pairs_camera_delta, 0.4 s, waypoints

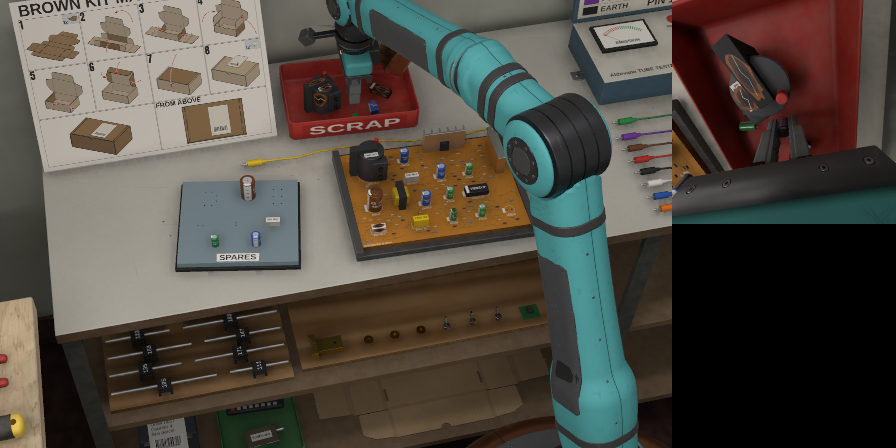R 32 -244 2084, 0 64 77, -16 -76 63, 14. Camera 2287, 1 -63 -77

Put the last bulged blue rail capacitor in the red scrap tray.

position x=+0 y=+1 z=+1 rotation rx=+0.3 ry=+0.0 rz=+0.0 grip=-14
